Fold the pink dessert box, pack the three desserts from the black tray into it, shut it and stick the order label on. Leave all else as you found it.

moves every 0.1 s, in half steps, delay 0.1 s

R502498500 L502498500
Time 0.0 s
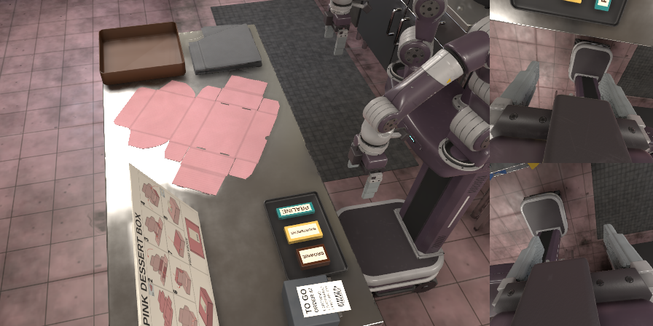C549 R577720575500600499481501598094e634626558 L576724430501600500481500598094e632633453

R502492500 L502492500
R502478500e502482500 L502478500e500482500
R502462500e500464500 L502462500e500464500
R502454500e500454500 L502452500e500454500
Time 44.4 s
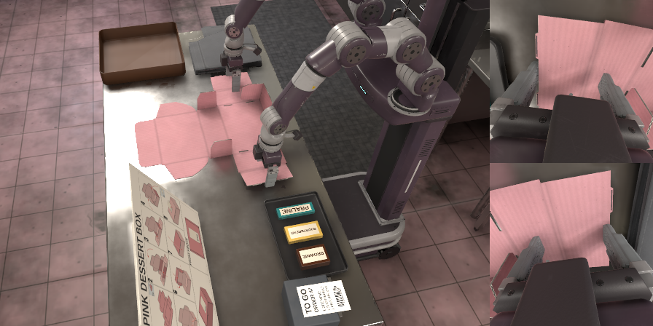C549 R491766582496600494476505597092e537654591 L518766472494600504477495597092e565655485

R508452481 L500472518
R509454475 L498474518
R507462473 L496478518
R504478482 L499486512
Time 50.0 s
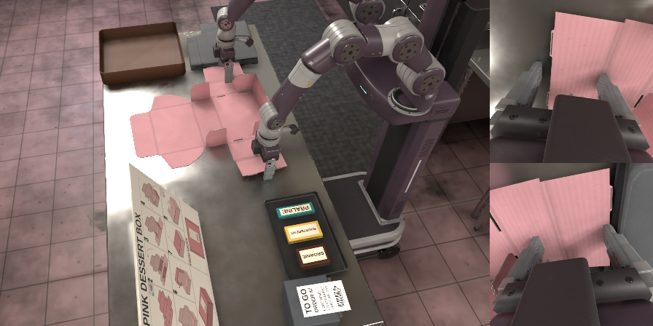C549 R483767594496600498473501596093e534659597 L517770480493600504473494596086e563657489

R504506498496498500489
R504490496
R505466494496500500488
R492440483496500504500
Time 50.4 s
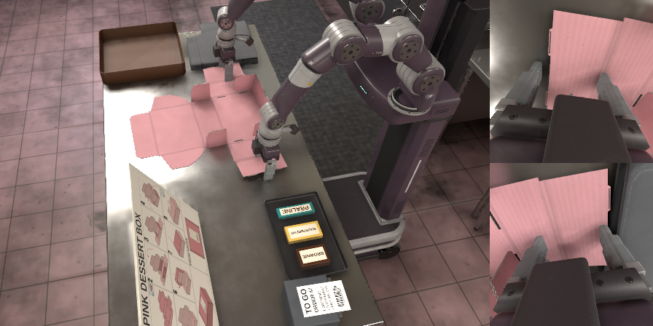C549 R483765594496600497473502596071e534658597 L517770480493600504473494596086e563657489

R475428465497500508484 L502498500500500500500
R455432443497498512500
R437444429496498516490
R436462421497498514500
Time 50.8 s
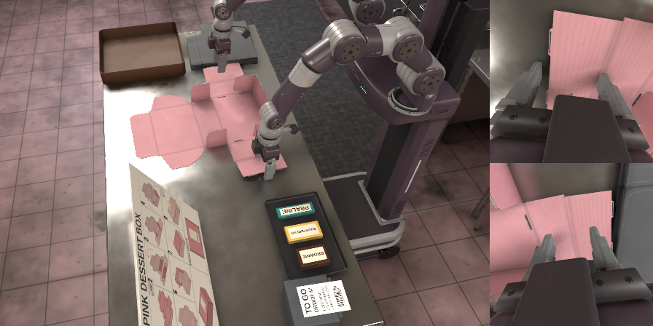C549 R474750583488599494472502596045e537652592 L517770480494600504473495596086e563657489

R444476418497500510493
R454490417497500506500
R464504420500500504495
R476526441
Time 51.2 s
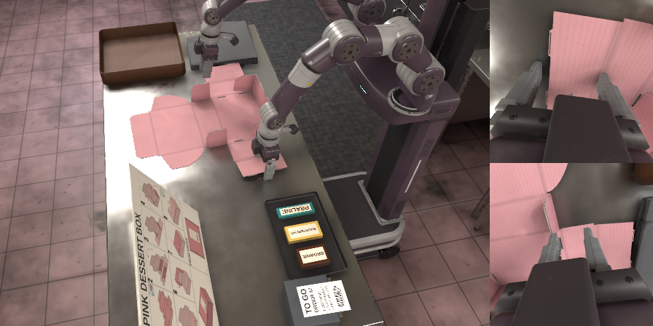C549 R464748566484598493471502596032e534659583 L517770480494600504473495596086e563657489

R491550473500500502497
R499558494
R502556500498500502470 L504498500500500500508
R502538500 L504496500
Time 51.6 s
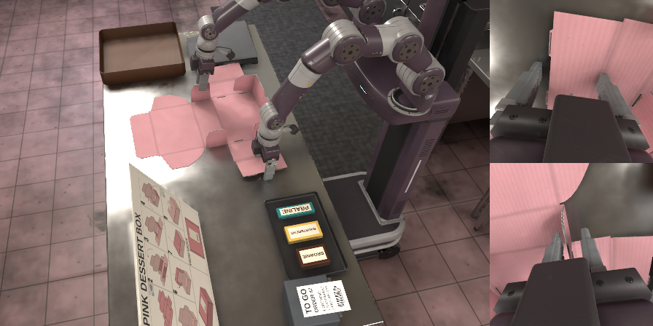C549 R462758562483598493471502596007e531667580 L517770480494600504473495596094e563657489

L502494500
R506524503 L498494502
hold
R508524501 L500498498
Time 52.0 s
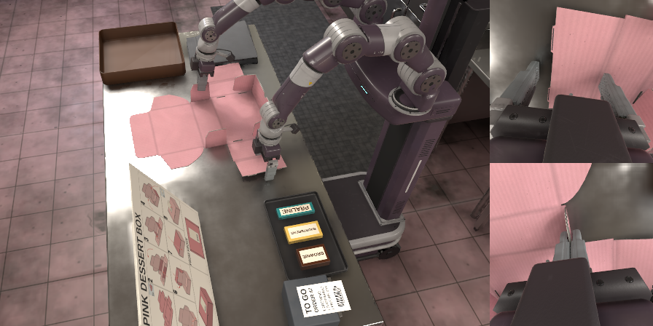C549 R462758562483598492471502596006e531668580 L517769480493600504473494596094e563657489

R511524495 L501500490500502500500
R515524487502502498500 L502500480
R522524478500504498500 L505498472500504500500
R527524475500504498500 L505498466
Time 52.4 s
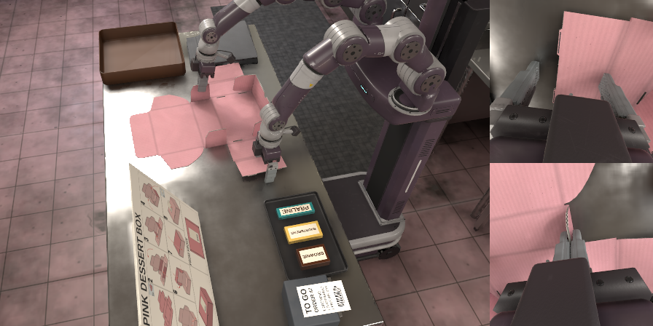C549 R463758559482598494473501596006e532667578 L518769476494600504475494597094e564657486

R531522471498504496500 L506498462498504500500
R531522469 L508498465498504500500
R527522473497504494500 L505498468500504500500
R522522480 L502498476
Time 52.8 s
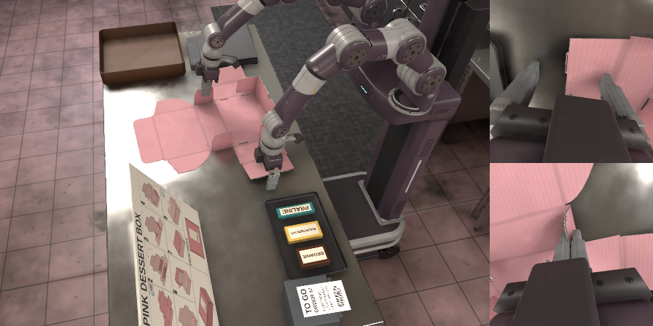C549 R467758554481598495475501597006e534665575 L519769469494600504477494597094e565658482

R518522486496502496518 L502500484
R513522491496502496500
hold
L502496500
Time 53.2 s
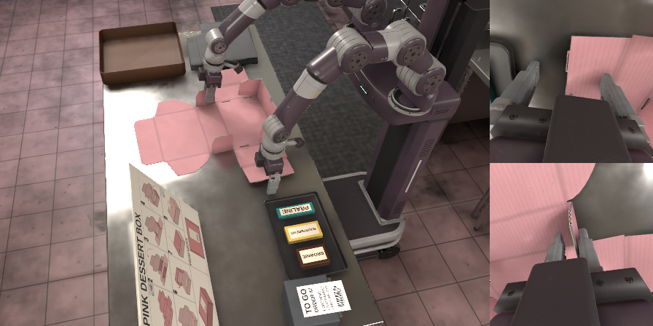C549 R469761551483598494476501597024e534666574 L519770467494600504478494597094e565658481

R506494503498500500506
R506476503
R504448504500500500523
R514436523500500498500
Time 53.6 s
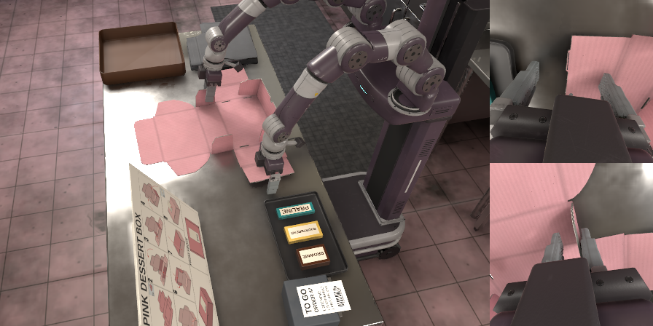C549 R469756552483598494476502597053e535662574 L519769467494600504478494597094e565657481

R534442558499500492528
R553464592497500488500
R567486615498498484512
R571516618498498484500
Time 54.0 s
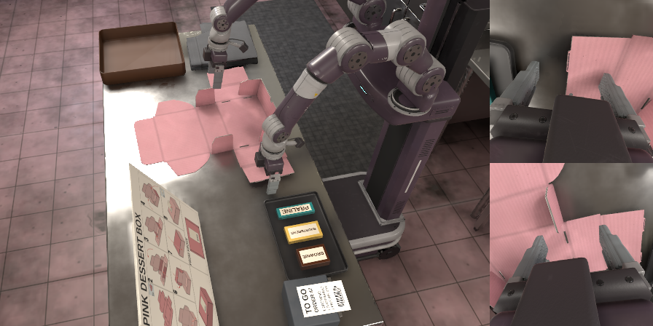C549 R477748565489599492476505597093e539653581 L519769467494600504478494597094e565657481

R562542601499500488500
R548558577501500492500
R537564554
R523548530500500498500
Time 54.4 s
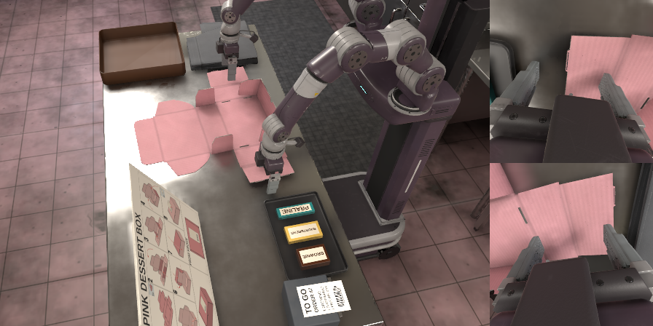C549 R487757585496600491476508597093e540650592 L519769467494600504477494597094e565658481

R513520513
hold
hold
hold
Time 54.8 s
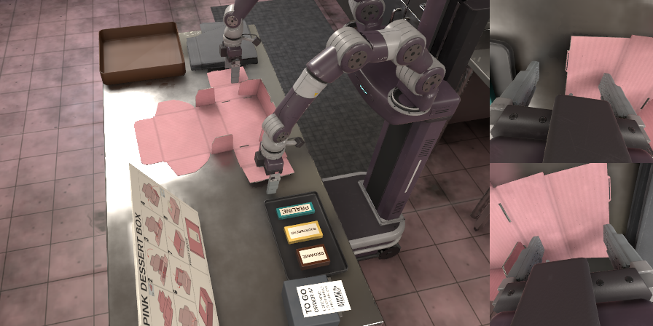C549 R490762587496600491476508597093e538652595 L519769467494600504478495597094e565658481

hold
hold
R500498500
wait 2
R500500502 L504498502
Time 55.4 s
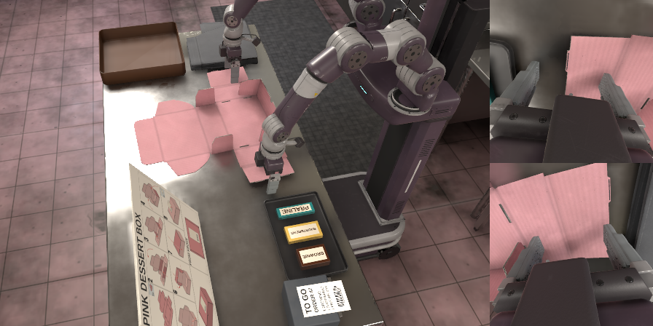C549 R489762587496600491476508597093e538652595 L519769467494600504478495597094e565658481

R489506513502494500500 L507498515500498500500
R479512524504490500500 L510498525500494500500
R484522520502492500500 L513498533500492500500
R493530509500496500500 L513500533500492500500
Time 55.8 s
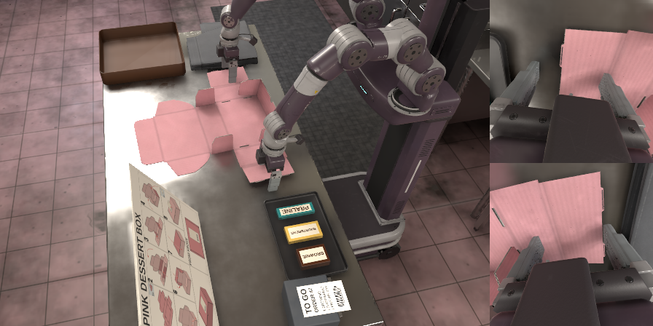C549 R486765591497600493471506596093e536656596 L520769471494600504474495596094e565656483

R500532502 L507502531
R502528500 L500502524
R502518498 L501502512500500500500
R504508498
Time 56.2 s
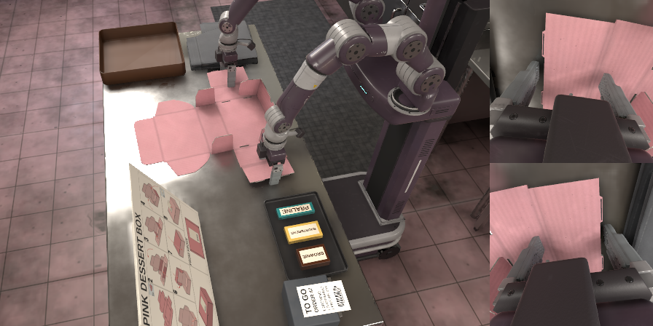C549 R485770591497600493471506596094e534660596 L521770476493600503472495596094e565656486

hold
L500500502
R504506498
R505500494 L497500506
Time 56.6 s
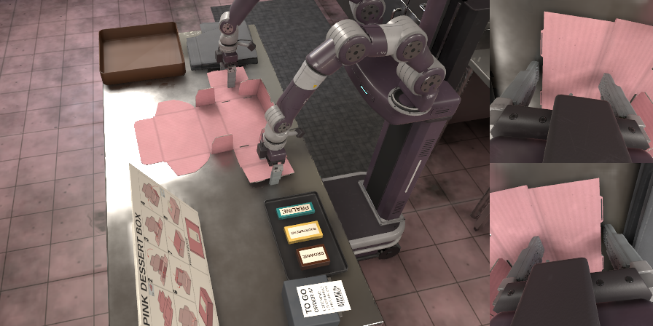C549 R485770591496600494471505596093e534660596 L521770476494600503472495596094e565656486

R505496490 L495500510
R505492488 L495496512
R507486489498500500492 L497490510502498500492
R507474491 L501476510
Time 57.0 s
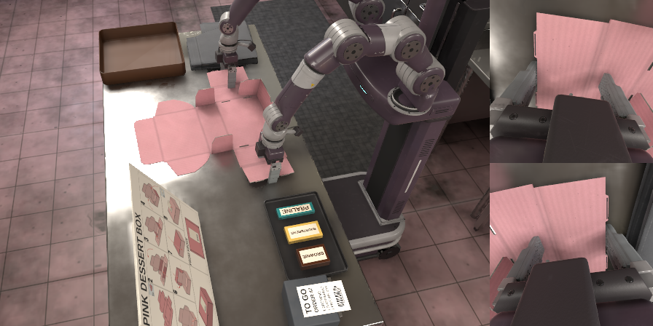C549 R486768590496600493471505596089e535659595 L519769478494600503471495596092e565656487

R509464487498500500477 L501464514502500502474
R510464485 L500464516
R498510504500500500500 L500510498500500498506
hold
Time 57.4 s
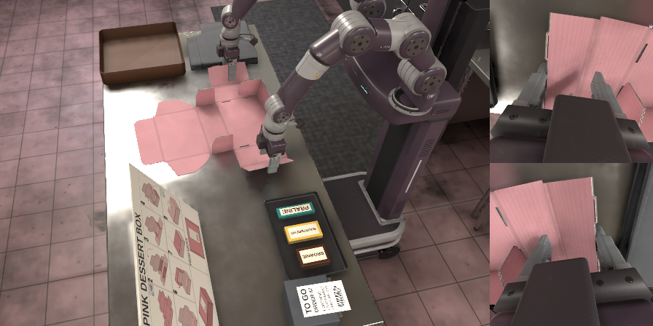C549 R486763589495600494471504596066e536655595 L520764478494600502471496596073e566652488

hold
hold
hold
L504498500
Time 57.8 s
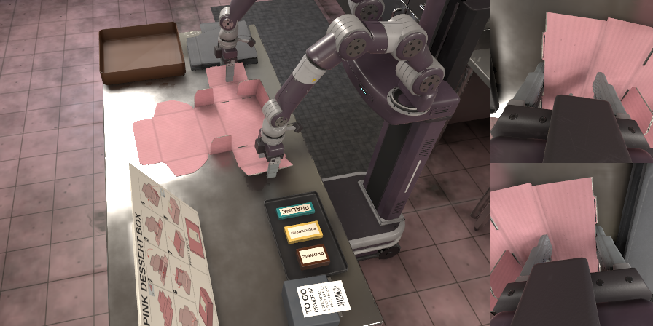C549 R485765590495600494471504596066e536656595 L519766477494600502471496596073e566653488

hold
hold
hold
hold
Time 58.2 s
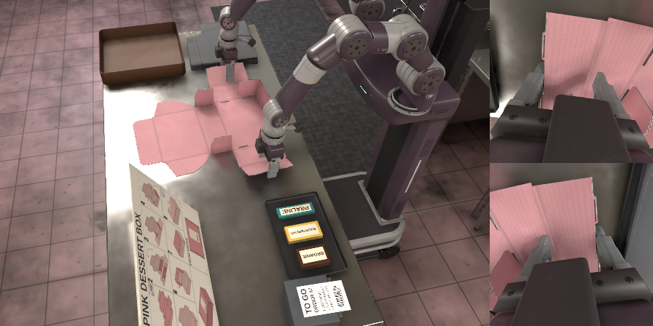C549 R485765590495600494471504596066e536656595 L519766477494600502471496596073e566653488

hold
R502494496500500498500 L502494502502502502500
R503490492498500498500 L500488504
R503482486498498498500 L497482508
R506478482 L497478512502500500493
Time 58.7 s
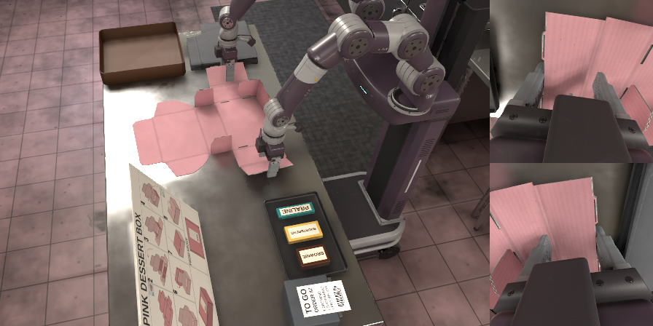C549 R485764589496600494471505596067e536655595 L519764478493600503472495596073e567652488

R508476479 L498476516
R508476479500500500491 L498476518500500500491
R508478481 L498478520
R508484483500500500486 L496482520500500500486
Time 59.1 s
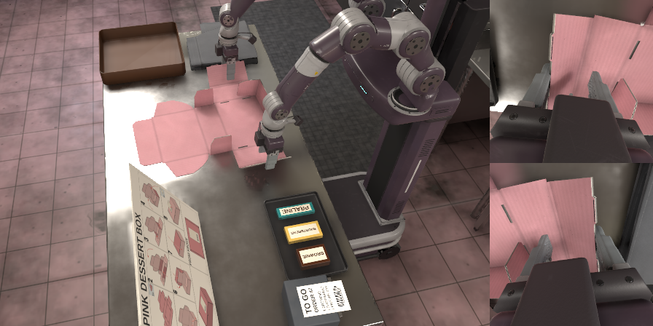C549 R486759586497600494471505595058e538653593 L518760480493600503472495596058e568649490

R508488483 L496488518
R506492484498500500478 L499492514502502500478
R500496498494500497500 L500496500508502501500
R497498510490500497478 L503498488510500503477
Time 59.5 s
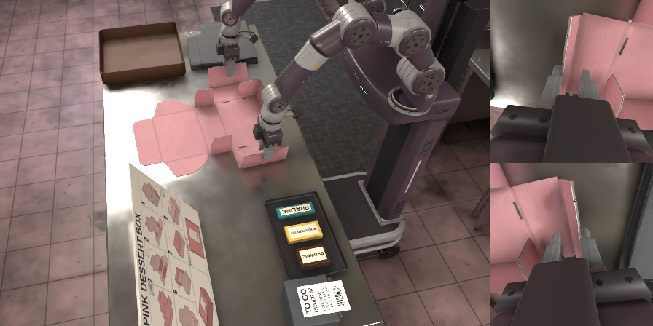C549 R487756583497600493471506595022e539651592 L517757484493600504472494596023e568648491

R497498510492500499500 L501500488508500503500
R497498506496500500500
hold
hold
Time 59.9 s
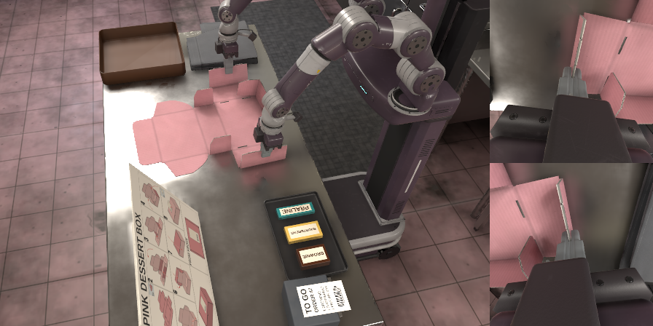C549 R486756584499599488471512595002e538652594 L517757482492599510472488595002e568648489

hold
L502498496
R500494504 L502494496
R500488504 L502488498
R502474500506498503500 L504476500494502499500
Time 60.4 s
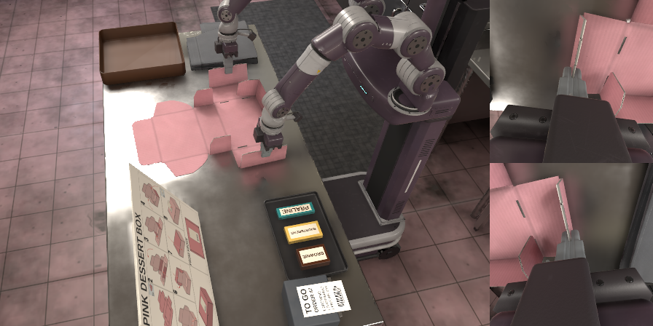C549 R486756584499599487471512595002e539651594 L517757482492599510471488595002e569648489

R502460496508500503500 L504462504492502499500
R505446486508500503500 L501446514492502499500
R511438475508500503500 L495440528492502499500
R514438459508500503500 L490440541494502497500
